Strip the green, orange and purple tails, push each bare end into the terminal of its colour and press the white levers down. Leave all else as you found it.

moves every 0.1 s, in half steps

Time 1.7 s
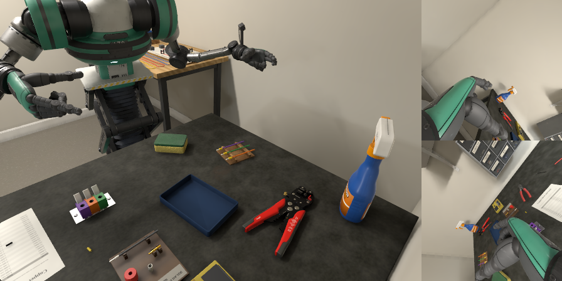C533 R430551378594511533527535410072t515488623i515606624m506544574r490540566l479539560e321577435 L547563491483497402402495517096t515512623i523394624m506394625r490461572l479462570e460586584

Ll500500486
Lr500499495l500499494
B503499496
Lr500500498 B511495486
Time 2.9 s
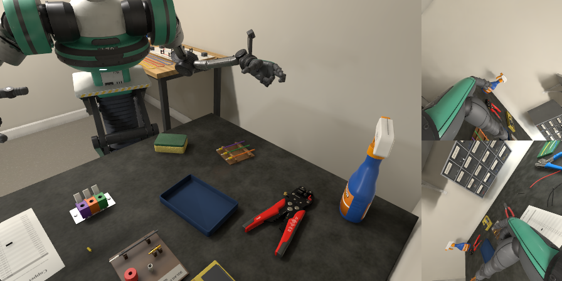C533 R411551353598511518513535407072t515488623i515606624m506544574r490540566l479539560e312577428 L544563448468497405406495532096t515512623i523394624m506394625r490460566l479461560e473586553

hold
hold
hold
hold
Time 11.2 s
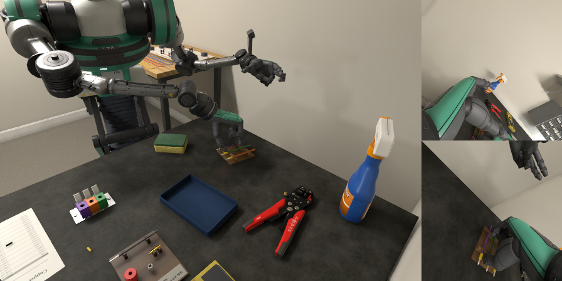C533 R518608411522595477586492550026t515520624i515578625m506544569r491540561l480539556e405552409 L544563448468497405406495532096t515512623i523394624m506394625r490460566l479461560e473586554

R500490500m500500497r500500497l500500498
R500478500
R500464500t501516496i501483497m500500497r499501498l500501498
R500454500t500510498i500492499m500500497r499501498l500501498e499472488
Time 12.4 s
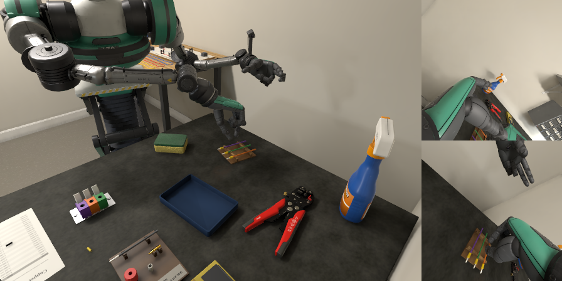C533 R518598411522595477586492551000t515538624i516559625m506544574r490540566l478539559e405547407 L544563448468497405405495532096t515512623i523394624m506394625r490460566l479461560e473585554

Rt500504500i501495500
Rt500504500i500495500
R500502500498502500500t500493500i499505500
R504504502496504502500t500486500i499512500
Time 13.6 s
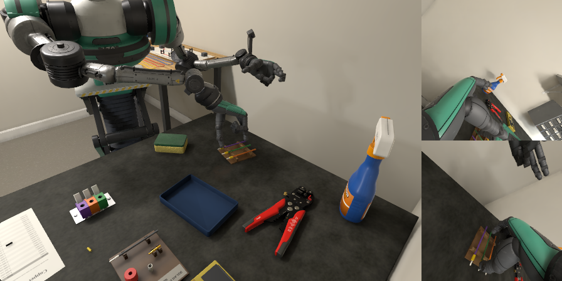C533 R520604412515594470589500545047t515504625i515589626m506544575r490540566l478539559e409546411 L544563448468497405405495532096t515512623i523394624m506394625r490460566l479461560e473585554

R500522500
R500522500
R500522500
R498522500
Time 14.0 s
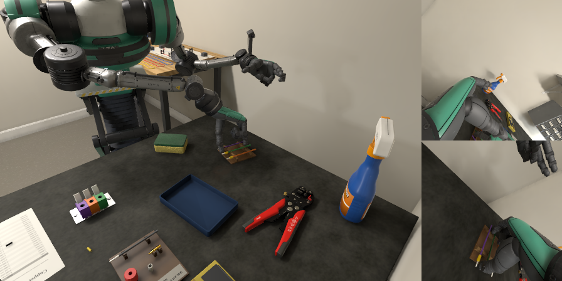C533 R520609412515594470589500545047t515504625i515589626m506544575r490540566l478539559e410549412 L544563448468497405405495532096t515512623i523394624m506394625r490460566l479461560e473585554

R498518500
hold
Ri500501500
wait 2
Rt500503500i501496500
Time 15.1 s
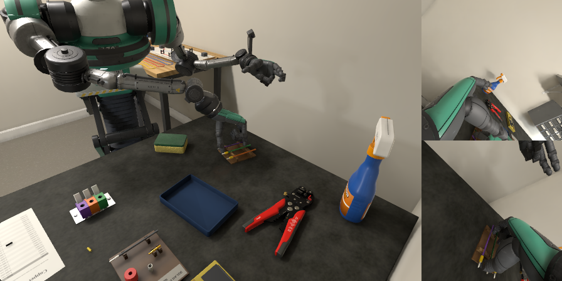C533 R520610412516594470589499545042t515508625i515587625m506544575r490540566l478539559e410550412 L544563449468497405405495532096t515512623i523394624m506394625r490460566l479461560e473585554

Rt500503500i500494500
R498500498t500498500
R500494498
R500486498t500499500i501498500
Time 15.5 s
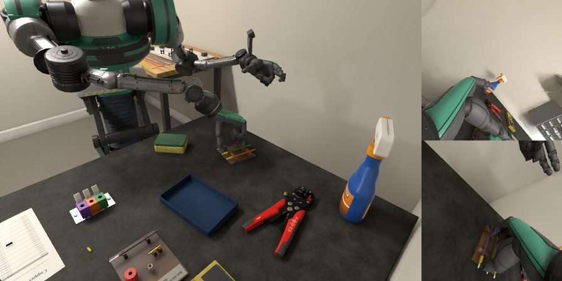C533 R520610412516594470589500545041t515508625i514584625m506544575r490540566l478539559e409550412 L544563449468497405405495532096t515512623i523394624m506394625r490460566l479461560e473586554

R500480500t500509500i501492500m500500498r500500499l501500499
R498474500t501519498i502483498m500500497r500500497l501500497
R500466500t501525496i502477496m500500497
R500456500t500497500i499501501m500500502r500500501l500500501e497472488
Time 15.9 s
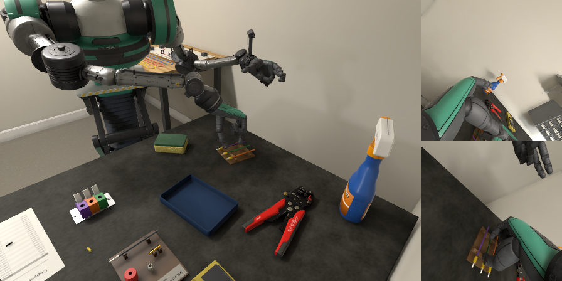C533 R520605411515594470589500545015t516524623i516566623m506544572r490540564l479539557e409547411 L544563448468497405406495532096t515512623i523394624m506394625r490460566l479461560e473585554

R500454500t499494501i498504502
R500458500t500498502i499502502m500500502
R500474502500500500500t500504500l500500501
Rt500506500i500495500
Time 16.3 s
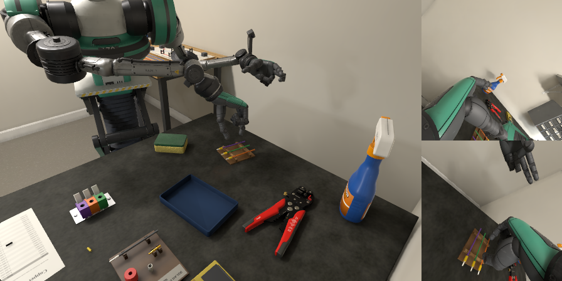C533 R520597412515594470589500545020t515521624i515569626m506544574r490540566l479539559e409543409 L544563448468497405406495532096t515512623i523394624m506394625r490460566l479461560e473586554

Rt500506500i500495500
Ri500495500
Rt500504500i501494500
Rt500505500i501494500
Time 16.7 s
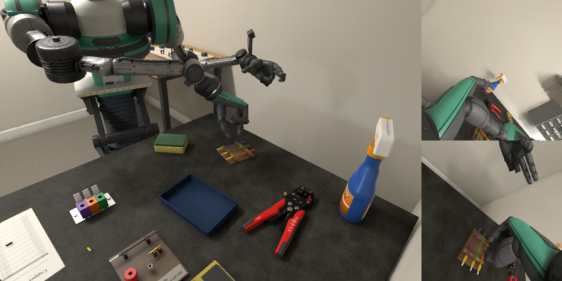C533 R520597412515594470589500545010t515528624i516562626m506543574r490540566l479539560e409543409 L544563448468497405406495532096t515512623i523394624m506394625r490460566l479461560e473586554

Ri501494500
Rt499505500i500494500
Rt499505500i500494500
Rt500505500i501494500
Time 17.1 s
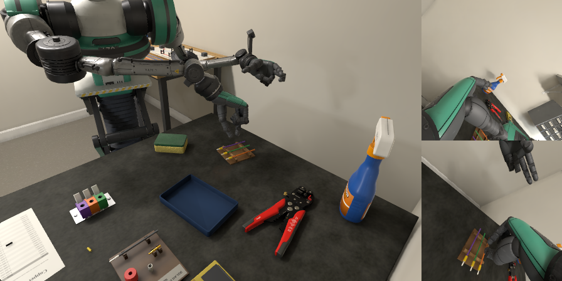C533 R520597412515594470589500545002t515533624i516556626m506543574r490540566l479539560e409543409 L544563448468497405406495532096t515512623i523394624m506394625r490460566l479461560e473586554

Ri500497500
R489510495t500496500i499509500
R477526488t500492500i498514500
R468538483500498500500t500493500
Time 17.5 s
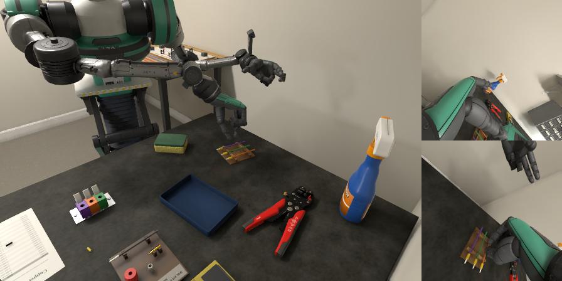C533 R518599411515594470589500545004t515532625i516559626m506544574r490540566l479539560e407544408 L544563449468497405406495532096t515512623i523394624m506394625r490460566l479461560e473586554

R470540483
R479536488i500502500
R489530495
R498526500
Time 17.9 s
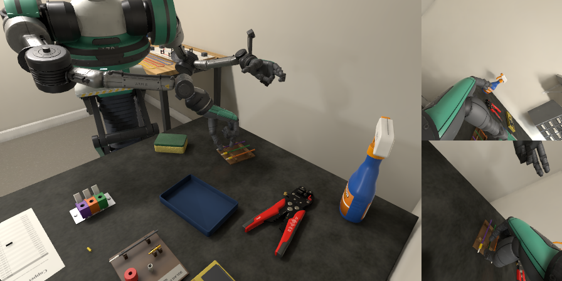C533 R514607408516594470589500546010t515529624i515565626m506544574r490540566l479539560e403548405 L544563448468497405405495532096t515512623i523394624m506394625r490460566l479461560e473586554

R500524500
R500518500
hold
hold
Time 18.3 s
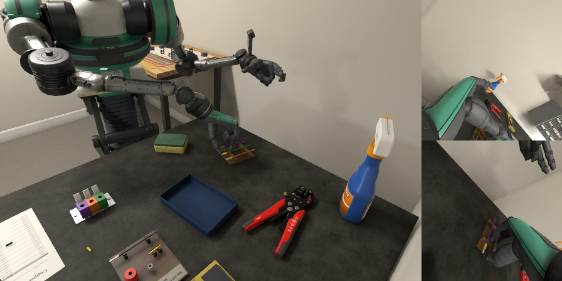C533 R514610408516594470589500546010t515529624i515564625m506544574r490540566l479539560e403550406 L544563449468497405405495532096t515512623i523394624m506394625r490460566l479461560e473586554

Rt500504500i500497500
Rt500506500i501495500
hold
Ri501494500
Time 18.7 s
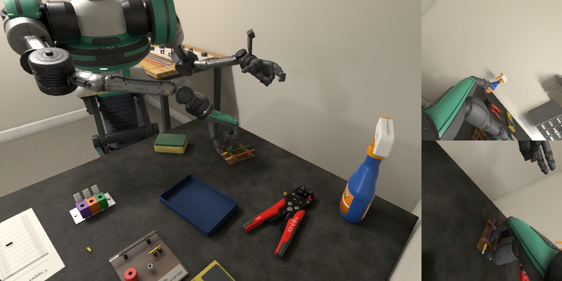C533 R514610408516594470589499546006t515532625i515563626m506544574r490540566l479539560e403550406 L544563449468497405405495532096t515512623i523394624m506394625r490460566l479461560e473586554

Rt500500499i501493500
Ri501492499
R498506498i501490499
Rt500501500
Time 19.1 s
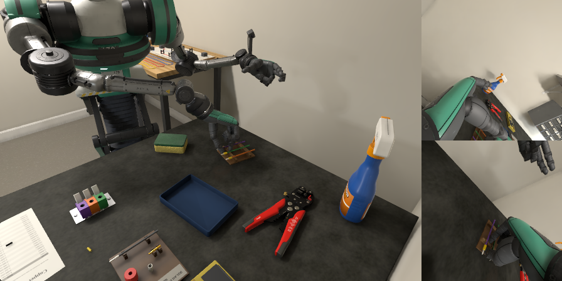C533 R514609408516594470589499546004t515532624i515560627m506544574r490540566l479539560e403550406 L544563449468497405405495532096t515512623i523394624m506394625r490460566l479461560e473586554

Rt501510498i503485495m500500499r500500499l500500499
Rt502519494i505477490m500500497r500500497l501500497
Rt502522492i505473488m500500497
Ri505477489m500500497r500500497l501501497
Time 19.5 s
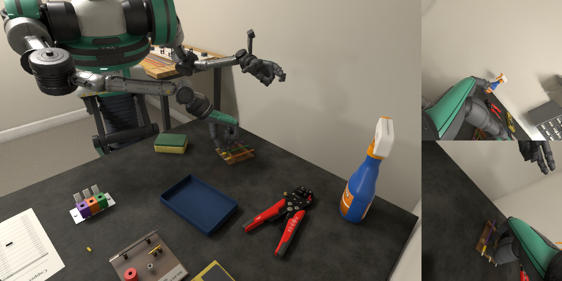C533 R514610408516594470589499546000t516538623i516553626m506544571r490540563l479539557e403550406 L544563449468497405405495532096t515512623i523394624m506394625r490460566l479461560e473586554

Rm500500497r500500497l501500497
Rm500500497l500500498
Rm500500497r500500497l500500498
Rm500500497l500500498
Rm500500497r500501497l500501498
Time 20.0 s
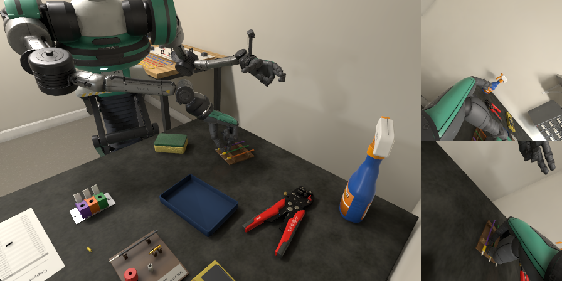C533 R514610408516594470589499546000t515538623i516553626m507544566r491540558l479540553e403550406 L544563449468497405406495532096t515512623i523394624m506394625r490460566l479461560e473586554

hold
Rm500500497l500501499
Rm500501498r499501499l500501499 L499500494502500498500t500497501i500506501m500503500
R496502498500500500500 L499506472507502493500t500495501i500508501m500505500
R490502497 L501514446517506488500i500507501m500505500
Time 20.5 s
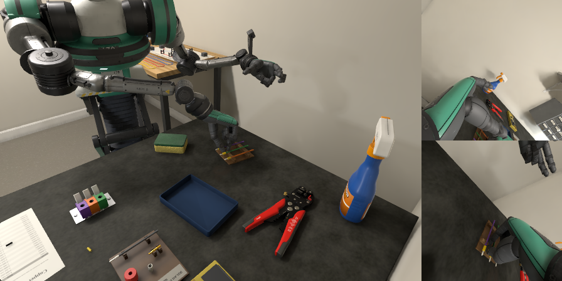C533 R514610408517594470589499546000t515538623i516553626m507545563r490542557l478541552e403550406 L544564445467501406406496533094t515508624i523402625m506398625r490460566l479461560e474585554

R475502490500502500500m500501499r500501499l500501499 L500522420525508484500t500495501m500505500
R456500482500504500500e457512474 L501526403530510479500t500495500m500505500
R441500475500506500500 L500528392532510477500t500493501i500502500m500503500l500500499
R435502472500506500500 L499528388534510475500t500480502i500510501m500508500r500500498l500500498
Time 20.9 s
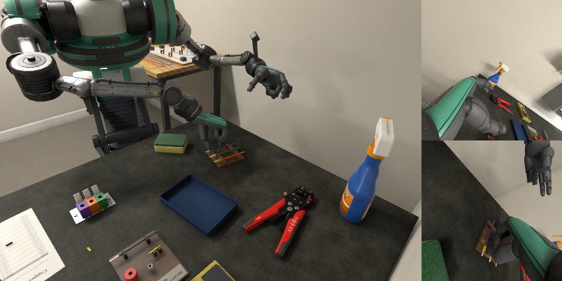C533 R505609405516594469590499543000t515538623i516553625m507546563r490542556l478542551e395551401 L544571425462525411408502540082t515501625i523405626m506403625r490460566l478461559e494578550

R433502472500506502500 L499530388534510475500t500496501i500501500m500503500r500499500l501500500
R433502474500506502500 L499528390534510475500t500505499i501497499m500499500r500500501l500500501
R433502472 L501530389534510475500r500500501l500500501
R433502472 L501530389534510475500
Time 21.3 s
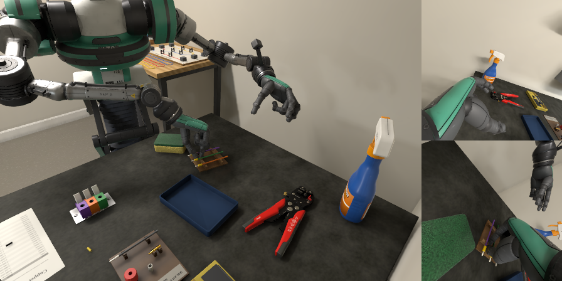C533 R493610400515594469591499541000t515538623i516553625m507546563r490542556l478542551e382552395 L544577406461548421412507547081t515501625i524404625m506404625r490460566l479461560e513570534

R433502470 L501530387534508473500i500499500
R433502472e438490480 L499528388534508473500
R433502472 L497528384534510475500
R433502472 L497530384536510474500
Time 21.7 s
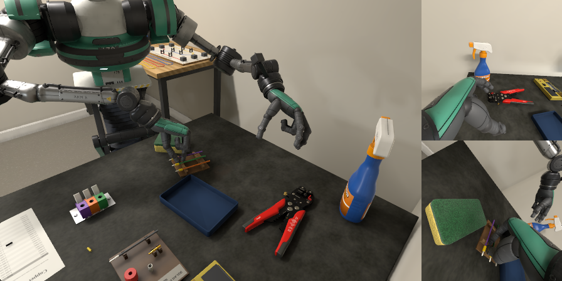C533 R478610394515594469591499541000t515538623i516553625m507546563r490542556l478542551e369551391 L545585381468574441418510557084t515502625i524403625m506403625r490460566l479461560e519570508

R433502472 L495528382536512474500
R433502472 L493528382534512475500
R433502472t503520492i504478490r500501500 L491528386532510475500
R433502472 L492526396528510477500
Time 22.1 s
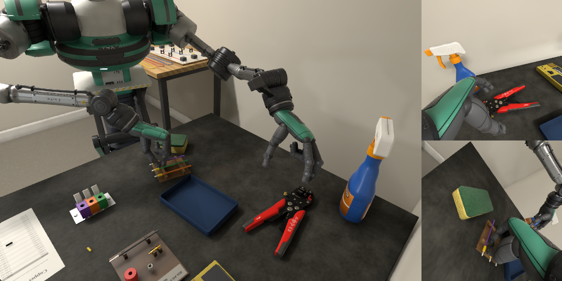C533 R465609389515594469591499541000t515539623i517553626m507546563r490543556l478542551e356550390 L545592359478590462424509565084t515502625i524403625m506403625r490460566l479461560e514565478

R433502472 L492520416522508482500
R435504472 L492512440517506486500
R441504475e450486505 L493506469509502491500
R454504480t502513495i502484493
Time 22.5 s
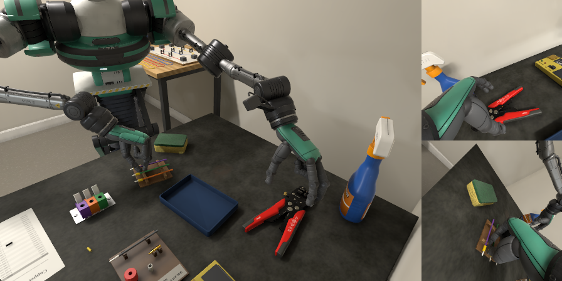C533 R454609384516594469591498541000t516539623i517554626m507546563r490543556l478542551e344548391 L545595349484595472427508568084t515502625i524403625m506403625r490460566l479461560e506555460

R473504489t501504499i501495499
Rt500499500i501500500
Rt500498500i501501500
R498504498t500497500i500501499
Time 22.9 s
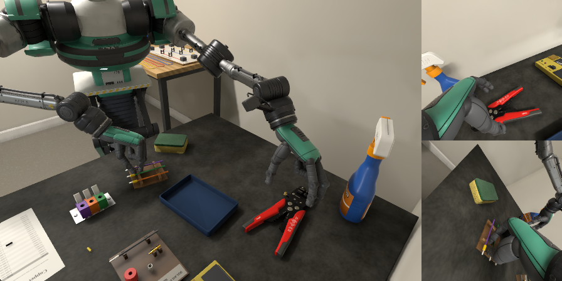C533 R451609383515594469591499541000t515538623i517557626m507546563r490543556l478542551e341547391 L545595349484595472427508568084t515502625i524403625m506403625r490460566l479461560e506555460

Rt500497500i500502499
Rt500493500i499507499m500500502r500499502l500499501
Rt500493501i499509499m500499503r500498503l500498504
Rt500496501i499509499m500498507r500497505l501498506
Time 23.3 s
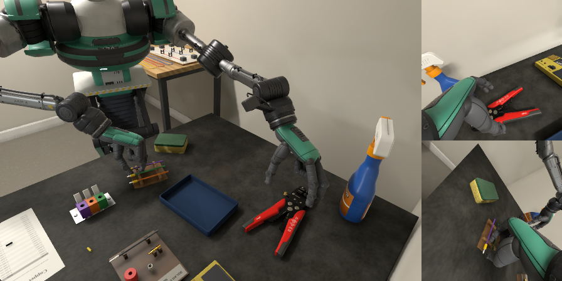C533 R451610383515594469591499540006t515532624i516561625m507545564r490542558l478541552e341547391 L545595349484595472427508568084t515502625i524403625m506403625r490460566l479461560e506556460

Rt500498501i499508500m500499504r500499506l500499504
Rm500498505l500500503
Ri499504501m500499504r500500504
Ri499502501l501500502
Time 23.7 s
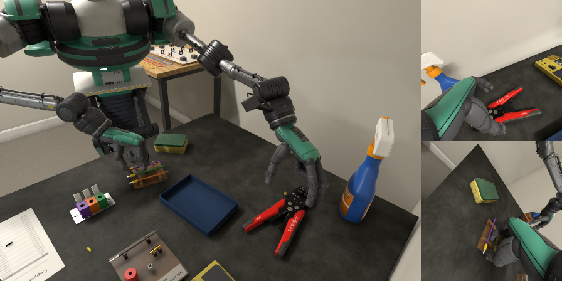C533 R451610383515594469591499540010t515529624i515566624m507543571r490541564l478540557e341547391 L545595349484595472427508568084t515502625i524403625m506403625r490460566l479461560e506556460

Rm500500502
Ri499501501m500501502r500500501
R500496500i499501501l500499501 L502506500
R500476500502504500500i499500501 L508526499502502502500
R500460498504510498500t500502500i500498500 L512544499502502504500
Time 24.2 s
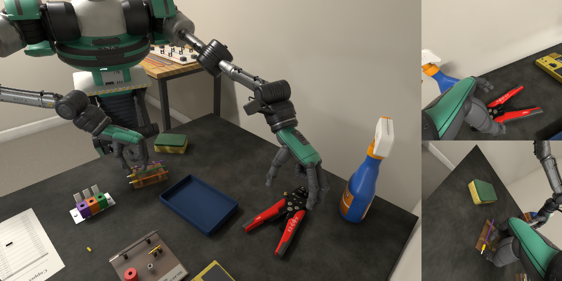C533 R451607383515594470592498539011t515530624i515567626m507543574r490540566l478539559e341546391 L546598349483595473428507569084t515502625i524403625m506403625r490460566l479461560e505555459

R500460498514524495500 L512548499502502504500
R498472498523536492500t500508498i501491498m499500499r500500499l501500499 L508542499502502502500
R496482498529544489500t500501500i501496500m499500501r499500500l501500500 L504532498
R496486498529548489500t500505499i501495499m499500500r500500499 L502528500
